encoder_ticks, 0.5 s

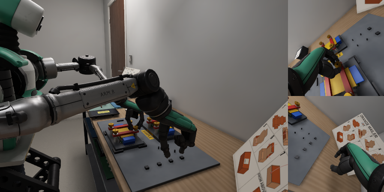R joints 98 93 -88 123 71 -60 35, 464 -361 146, 2 0 -100, 100 1 2, 17, tips 15 24 124, 15 69 126, 6 44 74, -10 40 66, -21 39 60. L joints 102 23 -104 110 52 -79 97, 480 -21 80, 2 0 -100, -100 -2 -2, 15, tips 16 -30 124, 22 -62 126, 5 -56 124, -10 -43 56, -22 -42 51. Torso joints 247. Base. Camera 213 -714 400, 40 89 -23, 91 -41 1
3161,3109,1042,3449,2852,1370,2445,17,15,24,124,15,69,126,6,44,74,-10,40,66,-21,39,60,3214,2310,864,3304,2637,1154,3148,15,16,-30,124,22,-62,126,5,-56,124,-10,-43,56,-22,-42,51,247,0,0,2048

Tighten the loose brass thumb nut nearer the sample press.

3161,3109,1041,3449,2852,1371,2444,17,15,25,124,16,68,126,6,44,74,-10,41,66,-21,39,59,3215,2358,862,3323,2634,1259,3006,0,12,-60,111,20,-43,118,6,-49,120,-10,-43,56,-22,-42,51,247,0,0,2048
